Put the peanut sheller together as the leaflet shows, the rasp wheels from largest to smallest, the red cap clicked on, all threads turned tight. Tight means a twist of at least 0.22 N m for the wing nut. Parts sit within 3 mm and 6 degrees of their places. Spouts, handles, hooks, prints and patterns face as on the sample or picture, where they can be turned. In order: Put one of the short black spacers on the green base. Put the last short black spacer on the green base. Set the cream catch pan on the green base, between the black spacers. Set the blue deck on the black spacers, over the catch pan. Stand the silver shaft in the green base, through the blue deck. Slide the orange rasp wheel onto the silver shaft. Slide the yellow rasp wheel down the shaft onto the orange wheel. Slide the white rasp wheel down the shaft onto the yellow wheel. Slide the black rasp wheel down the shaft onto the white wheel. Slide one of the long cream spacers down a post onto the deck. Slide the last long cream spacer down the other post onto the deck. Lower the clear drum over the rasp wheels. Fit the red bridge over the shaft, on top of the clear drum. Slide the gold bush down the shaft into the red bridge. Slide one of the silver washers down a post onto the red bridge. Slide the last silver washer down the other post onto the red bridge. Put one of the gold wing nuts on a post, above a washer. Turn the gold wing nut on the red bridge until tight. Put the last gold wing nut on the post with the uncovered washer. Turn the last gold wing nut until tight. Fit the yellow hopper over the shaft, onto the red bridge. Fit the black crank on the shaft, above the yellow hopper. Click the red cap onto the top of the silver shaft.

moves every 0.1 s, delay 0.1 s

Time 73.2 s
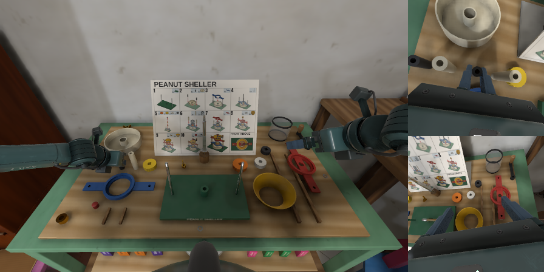C540 R568578341488573567598500518110e629539253 L415625366501582557600501498019e376541284 E500540

L501477499
L504473497500499500500
L513471489500497500500
L522470481499495500500e498488497
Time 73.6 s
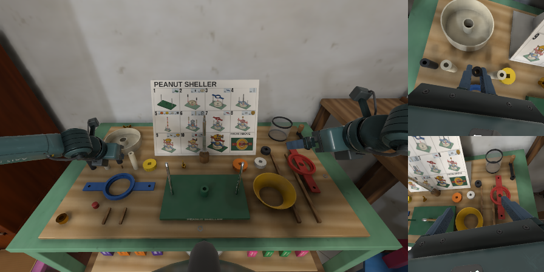C540 R568578341488573567598500518110e629539253 L418614363500582557600500500019e374537281 E500540

L528469477499494500500e503486502
Re500500499 L532471477499493500500
L534474478499491500500e512490514
R500499500 L536472480499490500500
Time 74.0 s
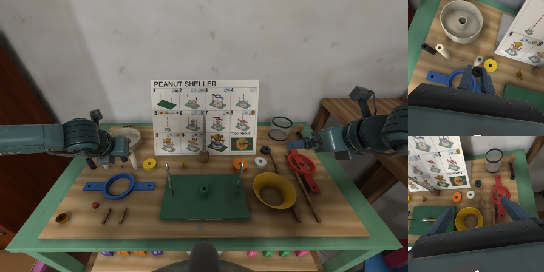C540 R568579341488573567598500518110e629539253 L431601354494582556599500511019e376531283 E500540

L537475479499489500500
L538474480499488500500
L538476481500488500500
L538475482500489500500e536482527
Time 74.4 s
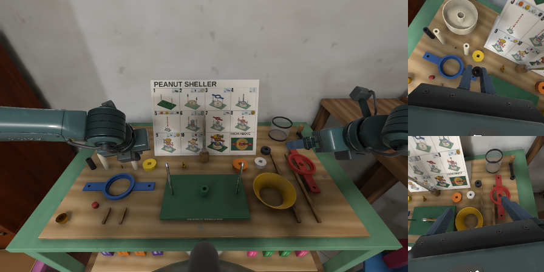C540 R568578341488573567598500518110e629539253 L448589345484583554596500528019e387526294 E500540

L538475481500489500500e538480525
L538476481500488501500
L535480482501489501500
L530486485501491500500
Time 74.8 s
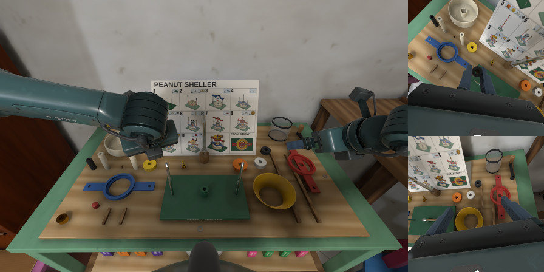C540 R568579341488573567598500518110e628539253 L464579337475582551590500544019e405519304 E500540

L519498491501494500500
L507509498500498500500
L500509500
hold
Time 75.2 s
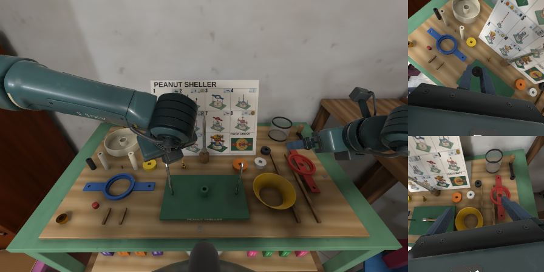C540 R568579341488573567598500518110e629539253 L469581335472582550588500548019e411519307 E500540

hold
hold
hold
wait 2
L500505501
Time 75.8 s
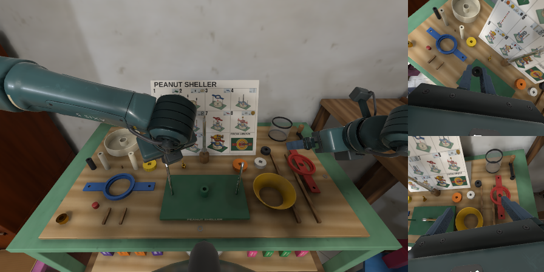C540 R568579341488573567598500518110e629539253 L469581335472582550588500548019e411519307 E500540

L500510501
L500510500
L500507500
hold
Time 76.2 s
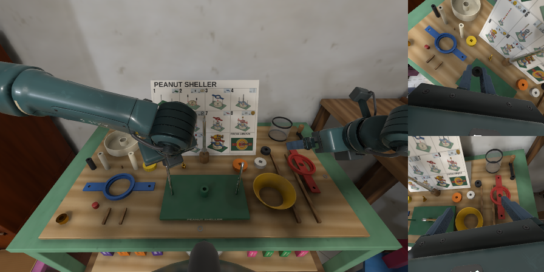C540 R568579341488573567598500518110e629539253 L469584335472582550588500548019e411521308 E500540

hold
L500500500
hold
L500501500
L500507500
L500515500
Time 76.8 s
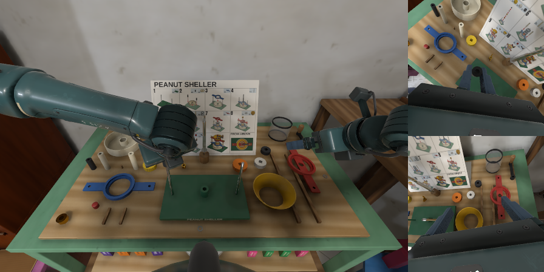C540 R568579341488573567598500518110e629539253 L469586335472582550588500548019e412522308 E500540

L500526500e504511504
L500534500
L501538500
L500540500500500499500
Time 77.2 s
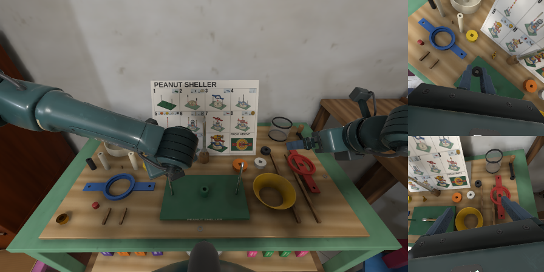C540 R568579341488573567598500518110e629539253 L469600335472582550588500548019e414529310 E500540

L500540499
L500539499e507522504
L500534500e509517503
L500528500
